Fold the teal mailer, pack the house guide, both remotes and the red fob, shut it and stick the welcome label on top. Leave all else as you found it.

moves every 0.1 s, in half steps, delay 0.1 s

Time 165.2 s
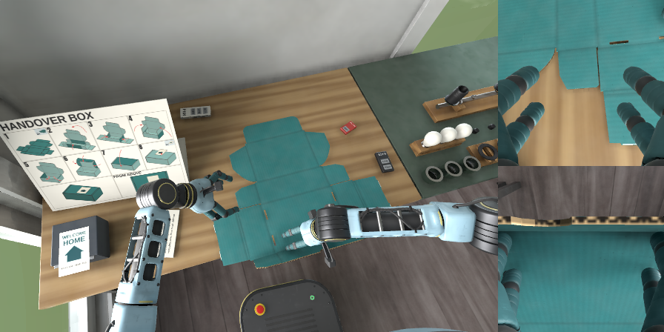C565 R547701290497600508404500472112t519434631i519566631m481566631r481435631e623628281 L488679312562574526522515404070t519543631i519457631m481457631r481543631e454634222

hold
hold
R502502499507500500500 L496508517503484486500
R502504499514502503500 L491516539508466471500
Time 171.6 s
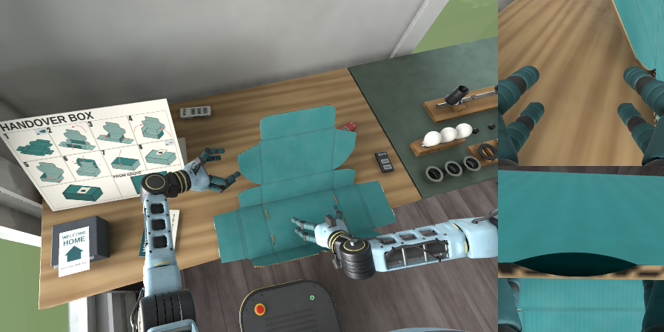C565 R553698300485580558404501473104t524442634i519562633m481567631r481435631e633628277 L486682336576541550553505415070t519543631i519457631m481457631r481543631e467636240

R506500501447500486500t495493498 L489484390531580573500
R508502514447500486500t497495498 L501482382532588579500
R511504526447500486500 L507482378533592581500
R512504535448500487500i500501500 L511482373533594581500
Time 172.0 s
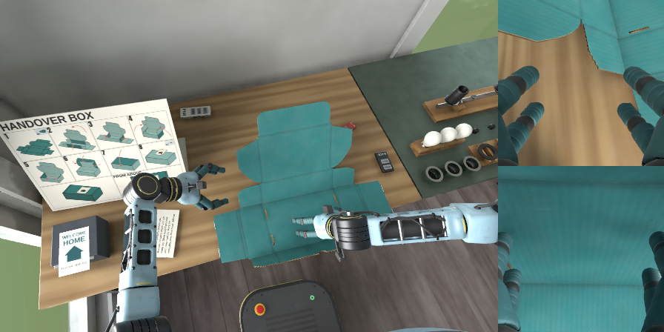C565 R555699301493595530404501473112t519435631i519565631m481567631r481435631e632625281 L481680317570566527503534406070t519543631i519457631m481457631r481543631e457634229

R510506536452500490500 L516486368534596578500
R510510531460500492500 L525490361534596575500
R506516522472500493500 L536498351532594567500
R505520511 L547506347529590555500
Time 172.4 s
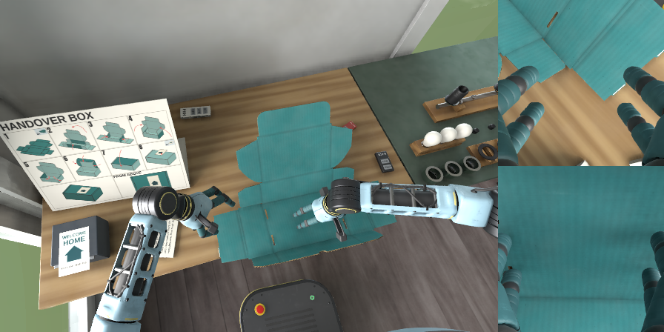C565 R556701306499600505404500473112t518434631i519566631m481566631r481434631e629622285 L483679296544589512442539428070t519543631i519457631m481457631r481543631e447629216

R503524505 L554510354524582544500
R503526501 L552510370518572533500
R502522499 L543508401515554524500
Rm500499500 L527504441
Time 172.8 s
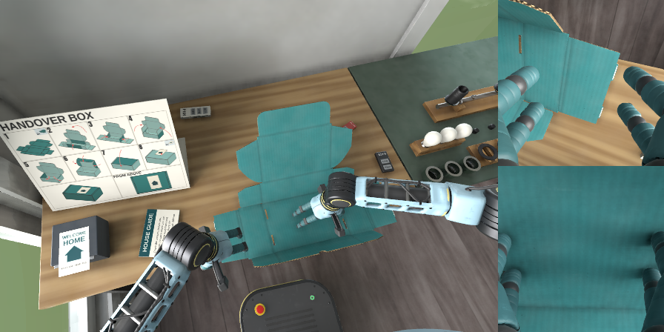C565 R557703307500600501404500473112t518434631i519567631m481567631r481434631e626623285 L489680276527596510412528462070t519543631i519457631m481457631r481543631e440620203

hold
R503518498499502498500t500501501i500499500
Rt500502501
R504518500
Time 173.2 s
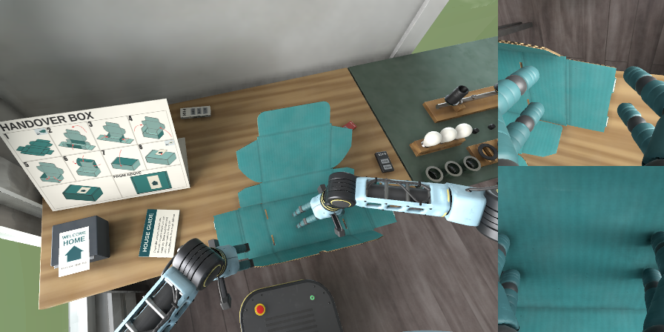C565 R557703306500600501404500473112t518432630i519566631m481566631r481433631e626623285 L492681269522597510406524475070t519543631i519457631m481457631r481543631e438617200

Ri500499501m500499501
Rt501503501
hold
Rm500498501 L499502503
Ri500498501r500502501
Rt500503502
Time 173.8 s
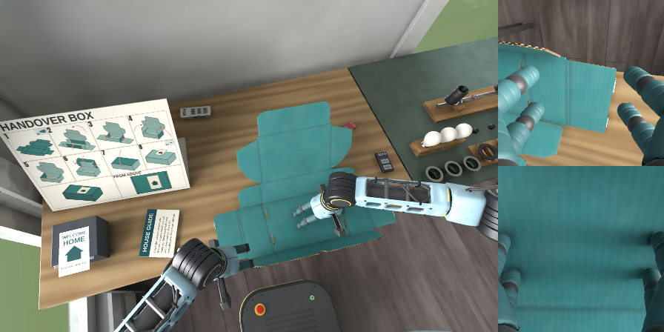C565 R557703307500600500404500473112t519433631i519567631m481567631r481433631e626623285 L492681269523597510406524475070t519543631i519457631m481457631r481543631e438617200

L499500503
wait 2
Rt500504501i500498501m500497501 L487514468504502518500t500512499i500488500m500488500r500512500
Rr500502501 L476528435510502536500t500520500i500477500m500477500r500523500
L472554405525500548500
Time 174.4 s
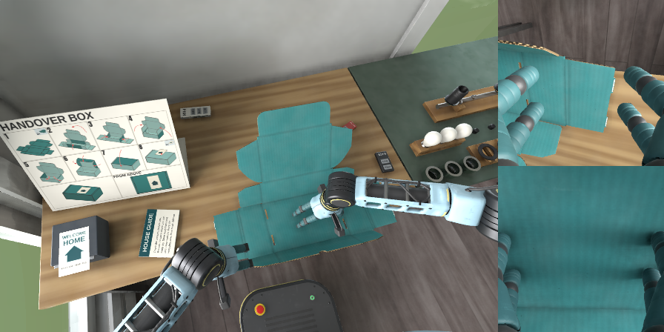C565 R557703307500600500404500473112t519433631i519567631m481567631r481433631e625623285 L491681268521597511406523475074t519546631i519455631m481455631r481545631e438617200

Rt500504501i500497501 L481570399539498551500t500512500
L514572423545500538500
L549562458543500525500
Rt500505502r500503502 L569540502
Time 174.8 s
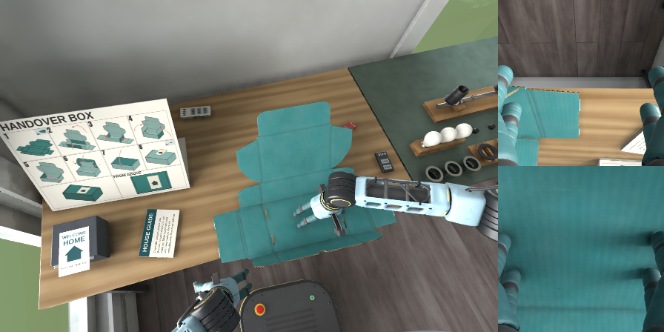C565 R557703307500600500404500473112t519433631i519567631m481567631r481433631e625623285 L487690255498597523403504476112t519565631i519435631m481435631r481565631e438612190

L567522536
Rm500497501 L538502566498500501500
Rr500503501 L508490586487500498500
L492486601478500495500
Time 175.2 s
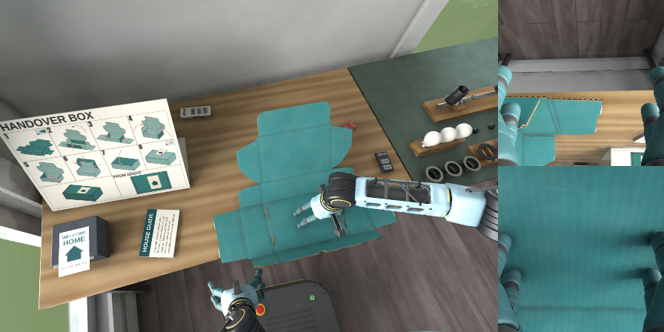C565 R557703306500600501404500473112t518434631i519567631m481567631r481434631e625623286 L496696257491592538403500477112t519566631i519434631m481434631r481566631e449624186

L493486607471500492500
Rm500496502r500503501 L515488606466500490500
Ri500496502 L537490599463500490500
L564494585468502489500
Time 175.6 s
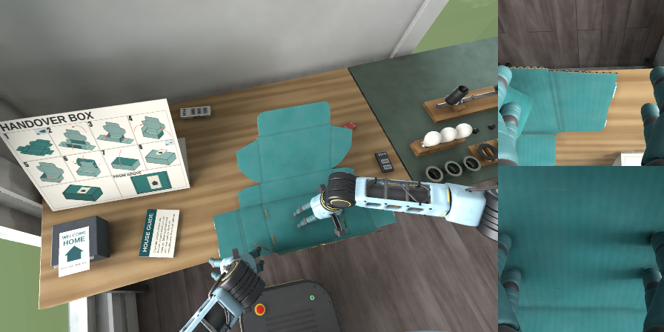C565 R557703307500600501404500473112t518434631i519567631m481567631r481434631e625623285 L495695270493596527403499477112t519566631i519434631m481434631r481566631e453632199

L580496569474502492500m500499500
L583498548
L579498529m500498500
Rt501505503m500495502 L556498515i500496499
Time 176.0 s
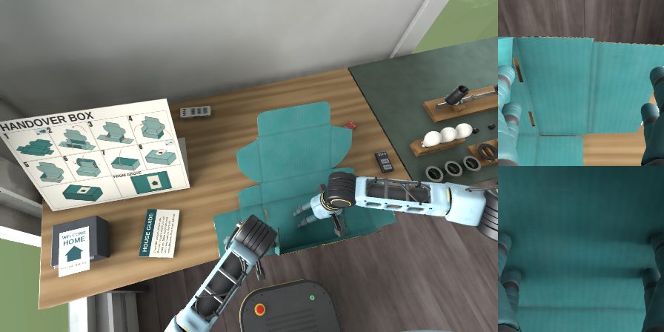C565 R557703307500600500404500473112t518434631i519567631m481567631r481434631e626623285 L506694284497600509403500478112t519566631i519437632m481434631r481566631e464641216

L526498508i500495499
L476496515496500498500i500495499m500501500
Rt500505502 L432492527493500497500i500496499m500501500
Ri500495502 L394490541489500497500
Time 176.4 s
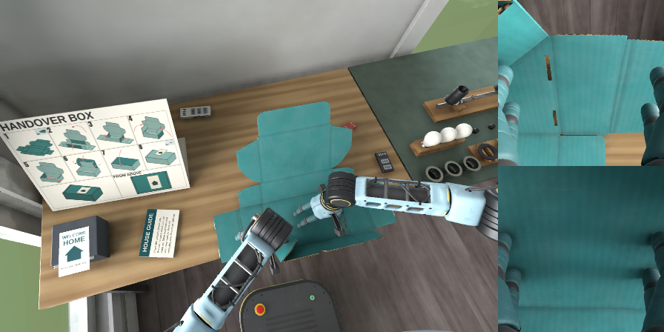C565 R557703307500600500404500473112t519434632i519567631m481567631r481434631e625623286 L512694286498600508403500478112t519566631i519434631m481433631r481566631e469642220

Rt500505501i500495501 L370490552487500498500
L358498559489500497500i500501500
L357506569492498498500
Rr500504501 L370518587494490499500i500502501
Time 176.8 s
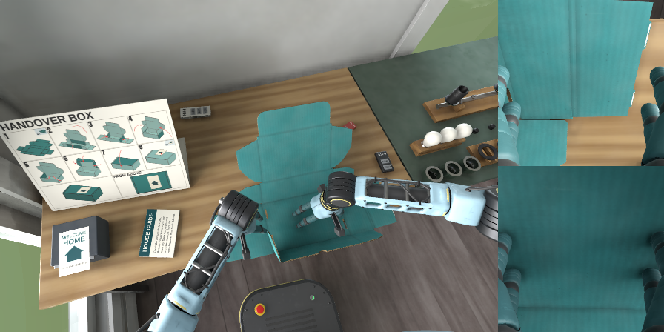C565 R557703307500600500404500473112t519434631i519566631m481567631r481434631e625623286 L493693293499600502402500478112t519566631i519432631m481434631r481566631e461638223

Ri500495502 L391526605498482501500i500501500
Rt500506502m500494502 L421532624500470500500
Rr500504501 L454532631501464502500
L505526612501468502500
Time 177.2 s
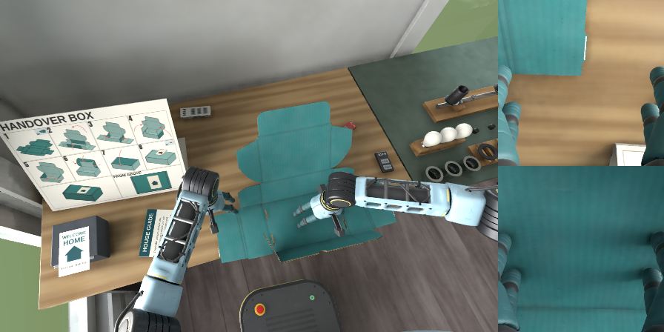C565 R557703307500600501404500473112t519434631i519566630m481567631r481434631e626623285 L474697308501600499405500470112t519566631i519434631m481434631r481566631e460634235

L549518580502480503500
R503518498i500495503 L567504529504494502500
L564492486504506502500
L546482446503518501500
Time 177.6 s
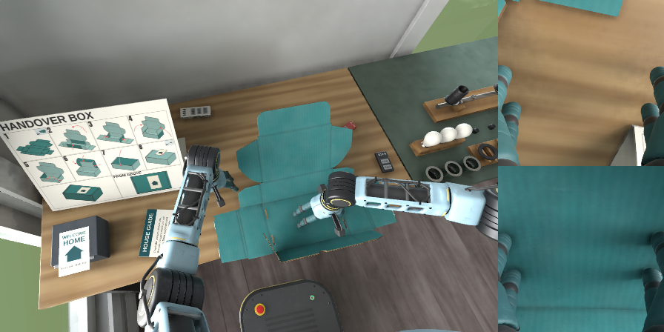C565 R557703307500600500404500473112t519434631i519567631m481567631r481434630e626623285 L478700323501600499410500457112t519566631i519434631m481434631r481566631e469631249

Rr500504502 L532476422501528502500
Ri500494502 L537476411500532500500
Rm500493502 L551480415500530500500e483522433
Ri500494502r500504502 L570484431499522498500
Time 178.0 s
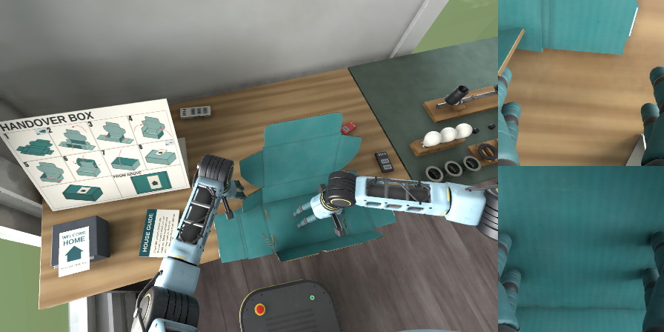C565 R557703307500600500404500473112t519434631i519567631m481567631r481434631e626623285 L484696313499600500405500468112t519566631i519434631m481434631r481566631e466635239

L585488448497512499500
L593492469
L593496487i500499500
Ri500494502m500494503 L586496506
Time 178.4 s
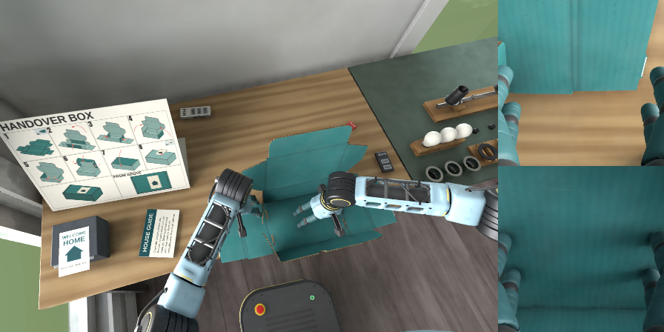C565 R557703307500600500404500473112t519434631i519566631m481566631r481433631e625623285 L496694304500600500403500477112t519566631i519435631m481434631r481566631e467638233

L576496517
Rr500505502 L551496518m500496499
L529498513m500495498
L510498505m500495498
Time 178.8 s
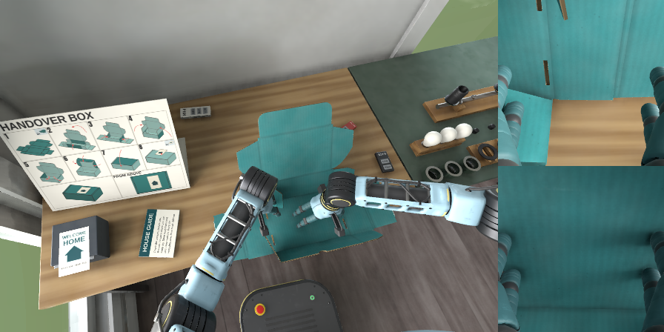C565 R557703307500600500404500473112t519434631i519566631m481566631r481434631e625623285 L507694304500600500403499477112t519566631i519434631m481437632r481566631e474639237

hold
hold
hold
L468496487
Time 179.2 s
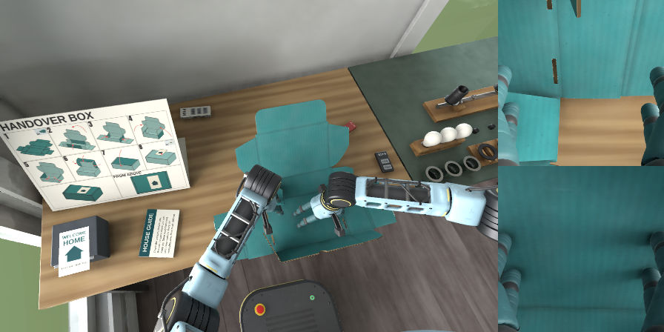C565 R557703307500600500404500473112t519434631i519566631m481566631r481434631e625623285 L510693305500600500403500477112t519566631i519434631m481433631r481566631e475639238

Rr500505502 L435492470
Rt500506503 L397488455
Rm500493502 L380488442503500501500
L385490420512500504500m500501501
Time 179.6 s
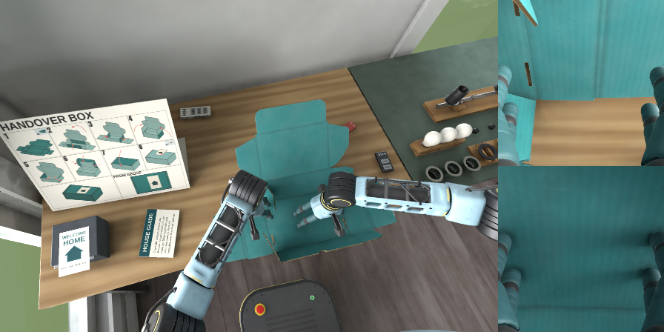C565 R557703307500600500404500473112t519434631i519566631m481566631r481434631e625623285 L502692302500600500403500477112t519566631i519434631m481432630r481566631e469639233

L406494396526500508500m500502501
L439506373548500513500e416450312
L472516362567500518500
Rt500507502 L503530371581500521500
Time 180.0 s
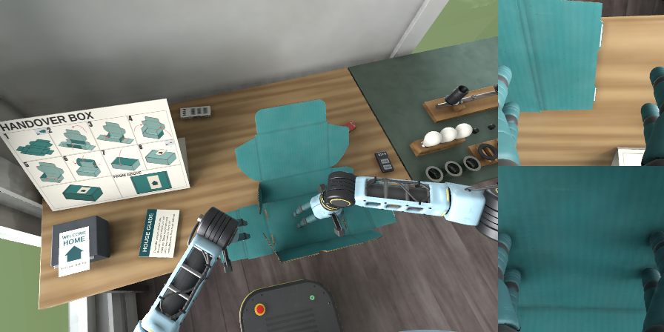C565 R556703307500600500404500473112t519433631i519566631m481566631r481433631e625623286 L484692285495598517403499476112t519566631i519434631m481433631r481566631e454635212

Rr500506502 L524540389588502521500
L536546410589504518500
L538548420584504519500
L539562429573506516500e593502408
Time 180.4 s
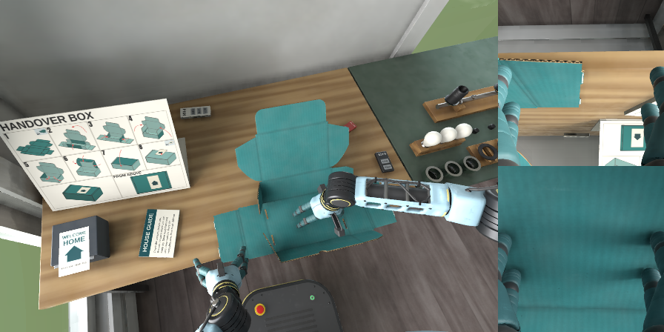C565 R557703307500600500404500473112t519434631i519566631m481566631r481434631e625623285 L485698269484579559403499475112t519566631i519434631m481434631r481566631e452624183

L537586442558506514500e586526457
Rt500507502 L535598469540506508500
L525592503
L512566530
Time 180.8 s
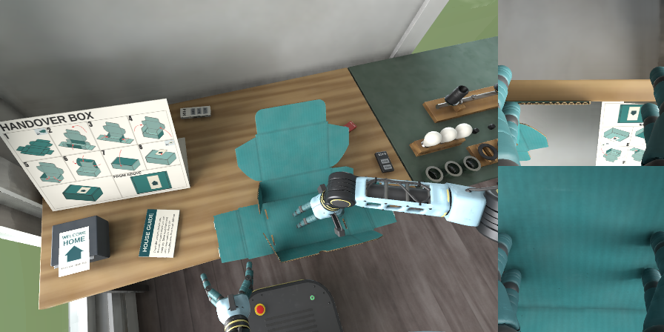C565 R557703306500600500404500473112t518434631i519566631m481566631r481434631e625623286 L490710262480555581403499476112t519566631i519434631m481434631r481566631e465627172

L498532550
L493492549
L495454534494500499500
L499428524482500497500
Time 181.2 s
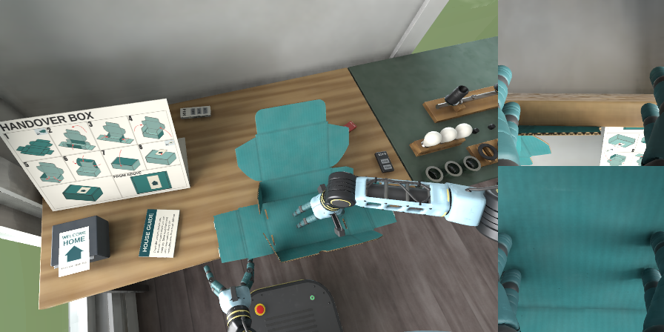C565 R557703307500600500404500473112t518434631i519566631m481566631r481434631e625623285 L490714269480553582403500477112t519566631i519434631m481434631r481566631e470633177

L505414527463498492500
Rm500494503 L514414543445498487500
L527420556432500481500
L543430563426504479500
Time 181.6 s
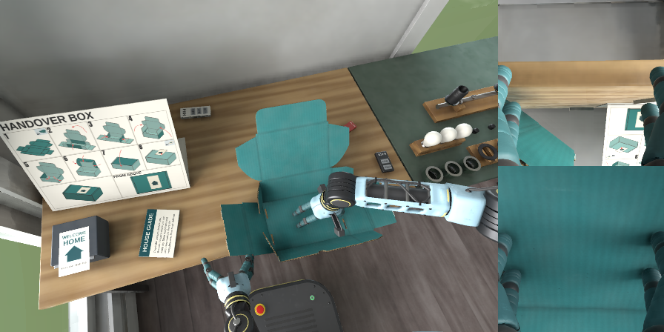C565 R557703307500600501404500474112t518434631i519566631m481566631r481434631e625623285 L489702273481569570403499475112t519566631i519434631m481434631r481566631e465630176

L557440562427506481500
Rt500506502 L568448557432506481500
Rm500493502 L580456547433504482500
L586470537444504485500
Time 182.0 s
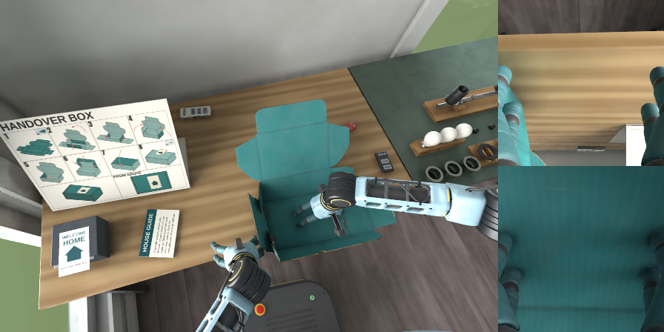C565 R557703307500600501404500474112t519434631i519566631m481567631r481434631e626623285 L497693282489591540403499476112t519566631i519434631m481435632r481566631e463637193

Ri500493502 L583484529463502490500m500498499
Rt500506503i500493503 L568496519
L545500512i500493497m500495497
L510496508496500498500i500488495m500492496
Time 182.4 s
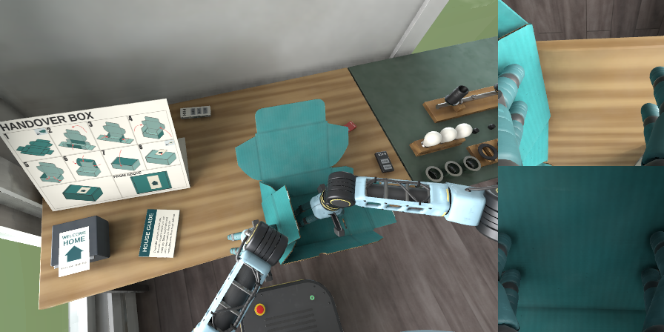C565 R556703307500600500404500474112t519433631i519566631m481566631r481434631e626623285 L508691285494598521403499477105t519566631i519444635m481440633r481566631e472644209

L469486510495500496500i500484494m500489496
L427474512493500497500i500482493m500489496
L399460511493500497500i500484494m500491497
Ri500493502r500506503 L382444507494500499500i500489495m500497499
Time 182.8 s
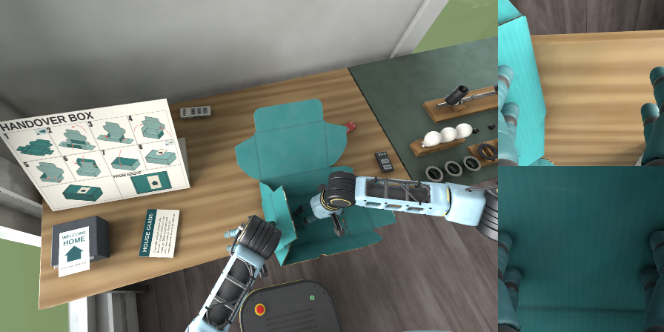C565 R557703307500600500404500474112t519434631i519566631m481566631r481434631e625623285 L505689287495598519403500477112t519566631i519436631m481433630r481566631e471643210

L377428498494500499500m500502501
L383412497493500500500i500499500m500504502
Rt500507502 L398398499i500506503m500504502
Rr500506502 L446398512i500508503
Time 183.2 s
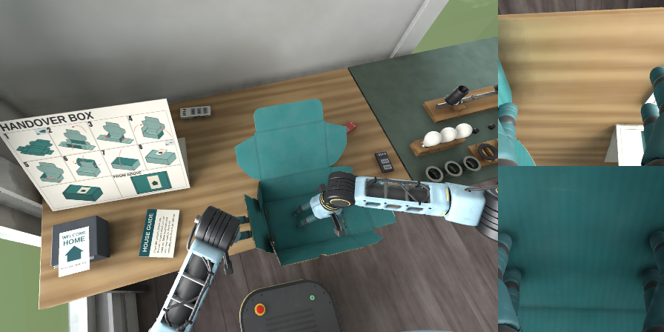C565 R556703307500600500404500474112t519434631i519566631m481566631r481434632e625623286 L484677287497599515403501478112t519566631i519426627m481432630r481566631e460638209

L511406526496500500500i500507503e482488570
L569430535e495490595
Rt500506502 L597458536e500488599
L589482527e503488578
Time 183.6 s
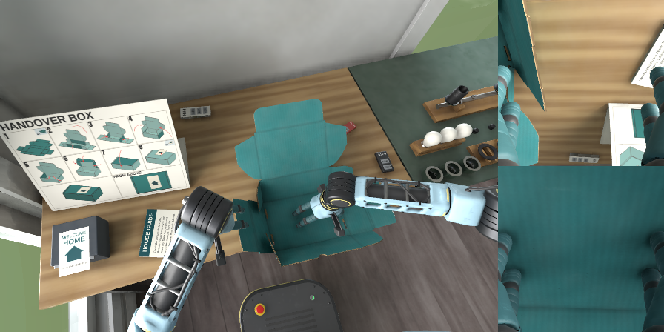C565 R556703307500600501404500474112t519434631i519566631m481566631r481434631e625623285 L485663290497599514402500478112t519566631i519434631m481434631r481566631e456636217

L558494514e503492547
hold
hold
hold
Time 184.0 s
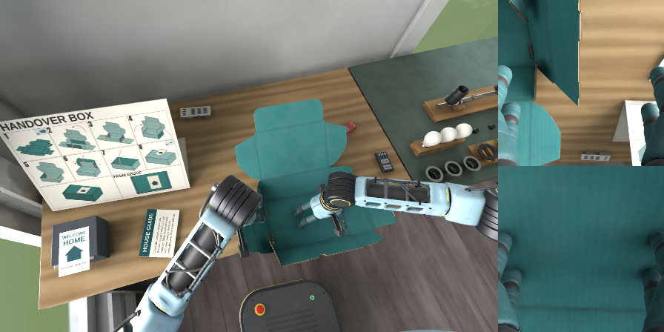C565 R557703307500600501404500474112t519434631i519566631m481566631r481434631e625623285 L494661293497599513403500478112t519566631i519434631m481434631r481566631e456634227

hold
R486518492m500494503r500506502 L496504498492500498500t500494499i500506500m500506500r500493500e490492506
R469518488r500506501 L491506494485500498500t500492501i500507502m500507502r500493502e481482514
R454520482t500506502 L487508489479502496500t500487503i500520505m500520505r500479505e477478516
R445514480 L484508489478502495500t500496500i500504500m500503500r500496500e479480515
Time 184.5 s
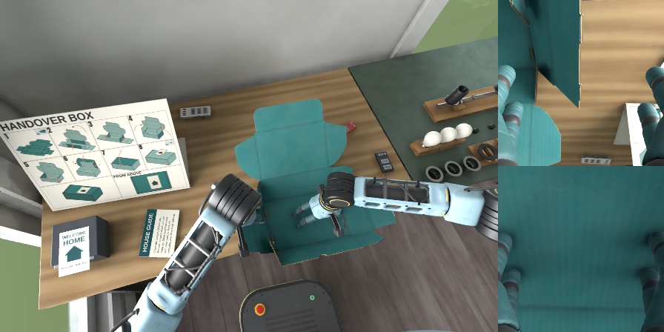C565 R555703306500600500404500474112t519435631i519563632m481563632r481434631e624623286 L494662292497599510403500478106t519561631i519438632m481438632r481561631e455633228

R458484481i500498502m500498501 L490506492i500500498e485484514
R473448483500504496500i500500501m500499500 L503502498491500496500m500495497r500504497e494490518
R490406487501506497500i500502500m500502499r500503501 L519500500t500499499i500499498m500499498r500500498e501492521
R507378489502508499500t500498499i500504498m500504498r500497500 L529498501i500502499m500502499e505492523
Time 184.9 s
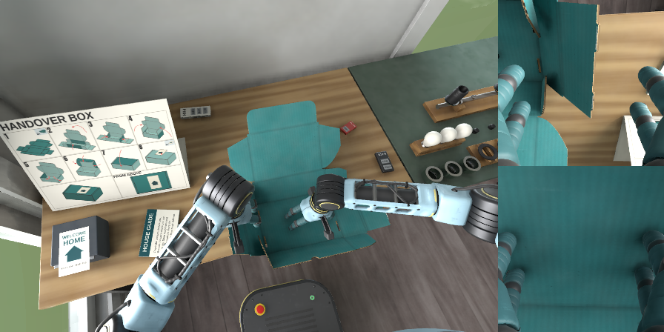C565 R549702304499600500403499474107t519437632i519561633m481560634r481437632e620624286 L493663291499600501402500479096t519556632i519444632m481443633r481555632e452630230

R548382490t500495498i500504498m500505498r500495499 L536498501m500503500e506494525
R590400494500504500500i500504498 L538498505t500489501i500519502m500518502r500482502e508494528
R633430496t500497499 L537500508t500500499i500501500m500501500r500501500e511494529
R658456494502502499500 L537500508t500502500m500498499r500503500e511494529
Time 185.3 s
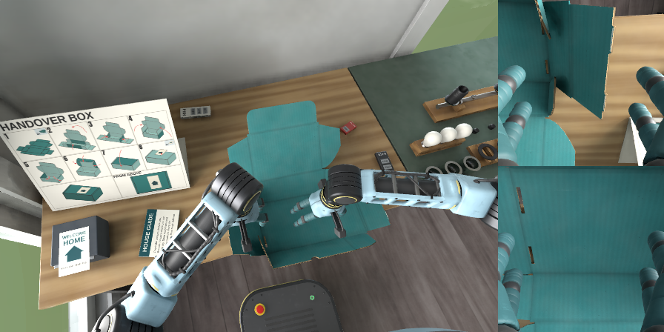C565 R551685303500600501403500477112t519436632i519564632m481564632r481435632e628618288 L497663291500600500402500478093t519554631i519445631m481445632r481554631e453629234

R671478484504502500500 L536500506i500492499e511494529
R676492474509500499500 L535498504t500502500r500504499e511494529
R676502462513500502500 L534498505e511494526
R673506457515500502500 L531500505e511492526
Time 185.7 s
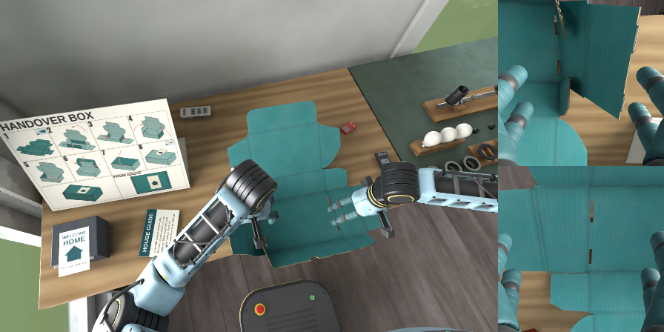C565 R579678302499600503402499478112t519434631i519566631m481566631r481434631e652609280 L503663293500600500402500478092t519554631i519446631m481446631r481554632e454629238

R657508458515500502500 L528500504e508492525
R632506463514500501500 L530502503e508490525
R588504474 L550504509e518488541
R545502486 L576512517e534482559
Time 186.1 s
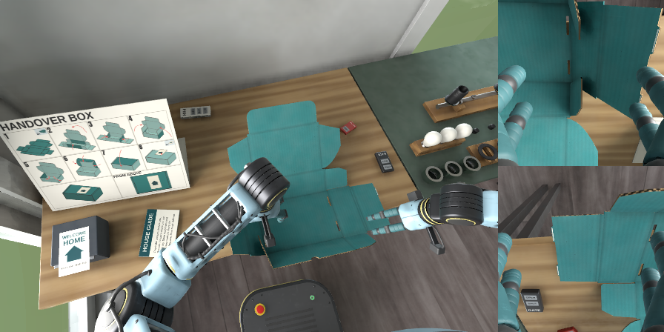C565 R602679296497599511402499478112t519434631i519566631m481566631r481434631e671594262 L508663294500600500402500478092t519554631i519446631m481446631r481555631e456627242

L609520525e559486574
L627530528
L614560522
R501498497 L584592514
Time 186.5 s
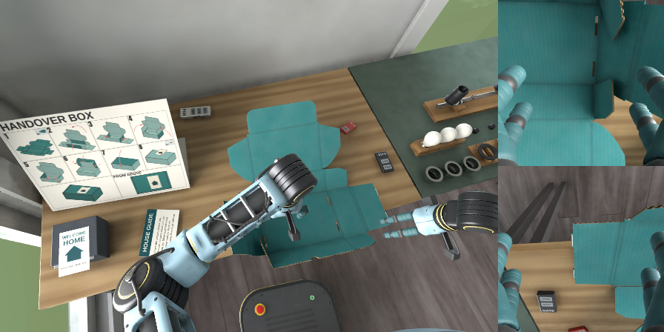C565 R610679294497599514402500478112t519434631i519566631m481566631r481434631e673589258 L523666298499600499402499478092t519554631i519446631m481445631r481555631e464625252

L545620505
L519632500
L503634498
L500626496e525530473
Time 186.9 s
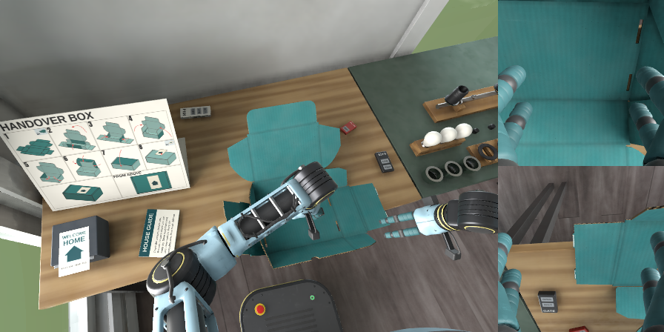C565 R611679294497599514402500479112t519434631i519566631m481566631r481434631e674589258 L534680300499600499402499478092t519554631i519446631m481445631r481555631e473629254

L500604496
L500578496
L497558495
L495544496
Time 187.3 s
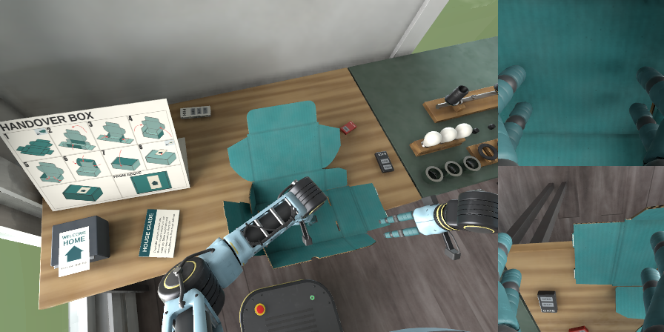C565 R611679294497599514402500479112t519434631i519566631m481566631r481434631e674589258 L534699300499600499402499478092t519554631i519446631m481445631r481555631e477633251

L496530498
hold
hold
L495524496
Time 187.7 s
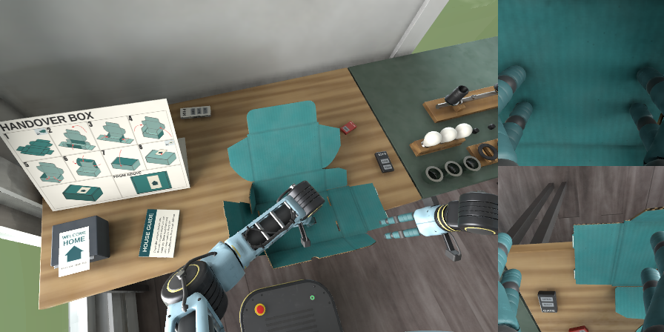C565 R611679294497599514402500479112t519434631i519566631m481566631r481434631e673589258 L535703300500600500402500479093t519555631i519446631m481446631r481555631e478633250

Li500499500
Lr500499501
hold
Lr500498501
R495500503 Lm500499500
hold
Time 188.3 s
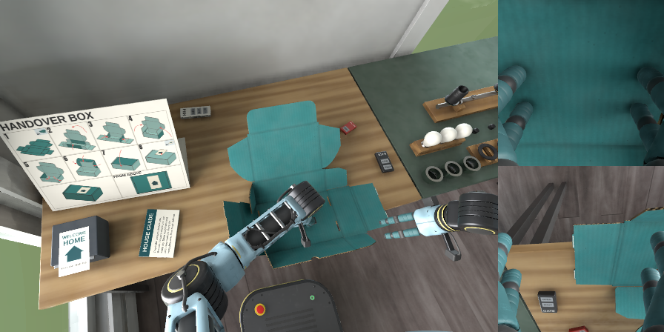C565 R611679294497599514402500479112t519434631i519566631m481566631r481434631e673589258 L535703300500600500402500479093t519555631i519446631m481446631r481555631e478633250

Lt500499501i500498500
hold
hold
R516514476503500501500 Lt500498501r500497501
R535532450506500501500 Lm500498501
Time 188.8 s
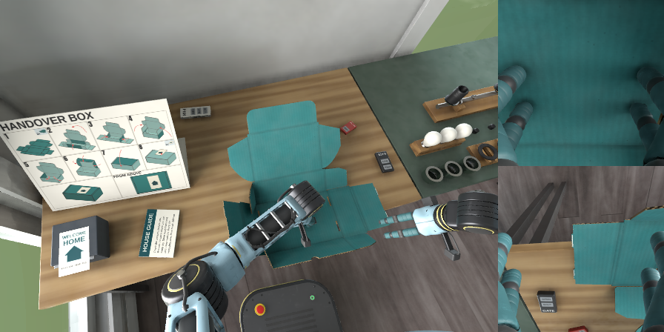C565 R610679294497599514402500479112t519434631i519566631m481566631r481434631e673589259 L535703300500600500402500479093t519555631i519446631m481446631r481555631e478633250

R550556425514500503500
R551572415524500504500
R527584422535500507500
R494584436541498510500
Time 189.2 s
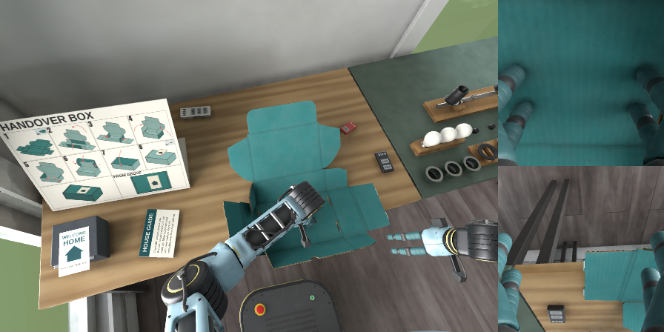C565 R618688284496597523402501479112t519434631i519566631m481566631r481434631e675586254 L535703300500600501402500478094t519555631i519445631m481445631r481555631e478633250

R450564453534498510500 Lm500499500
R423540474523500507500 Lt500499500
R426512513508500502500
R447494551494500499500 Li500500501
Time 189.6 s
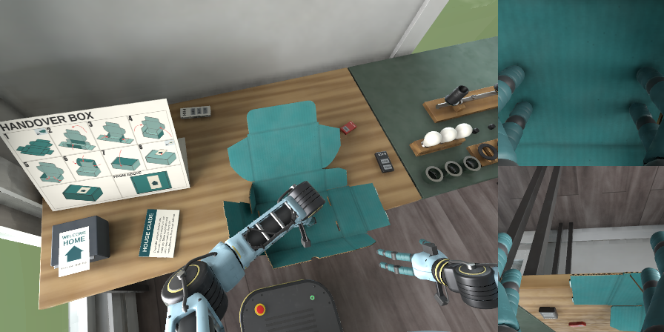C565 R613698277492592539402500478112t519434631i519566631m481566631r481434631e674595254 L535703300500600501402500478094t518555631i519445631m481445631r481555631e478633250

R465484580486500497500 Lr500497500
R470482593479500496500e484502543
R464482595474500495500e474510553 Lm500499500
R453484592471500494500e464518564
